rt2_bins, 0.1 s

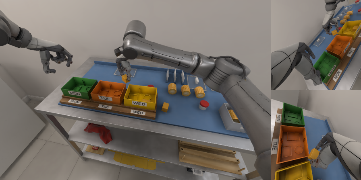R 640 52 128, -16 -13 -98, 77 60 -21, 22, tips 14 24 134, 16 76 135, 7 49 68, -12 47 60. L 585 326 210, 0 0 -100, -82 58 0, 30, tips 14 -19 122, 17 -83 124, 7 -47 80, -11 -44 71. Base. Head 0 42. Camera 139 2 488, 74 0 -67, 0 -100 0

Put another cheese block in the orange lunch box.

0 121 133 130 128 129 143 239 128 128 128 128 128 128 128 128 128 128 128 128 128 128 128 128 128 128 181 128 128 128 128 128 128 128 128 128 128 128 128 128 128 128 128 128
